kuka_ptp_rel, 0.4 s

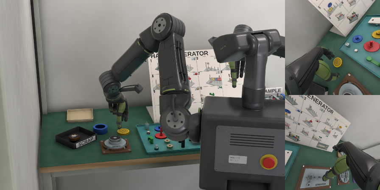R joints 114 9 -81 90 -103 96 -102, 478 46 995, 0 0 -100, 100 0 0, 96, tips 15 -12 123, 21 106 124, 4 106 125, -13 107 122, -28 104 102. L joints 144 7 123 118 89 52 61, 368 468 839, -1 -1 -100, -100 0 1, 59, tips 15 -10 124, 24 -83 126, 7 -84 125, -10 -40 66, -21 -39 59. Torso joints 232. Base. Camera -1287 89 1571, 92 16 -34, 17 -98 -1

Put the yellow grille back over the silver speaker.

R: PTP_REL {A1 0.03, A2 0.06, A3 0.03, A4 0.13, A5 0.02, A6 0.04, A7 0.08}
L: PTP_REL {A1 -3.43, A2 1.36, A3 3.27, A4 -2.08, A5 3.94, A6 -1.60, A7 -1.38}
L: GRIP(58.7)
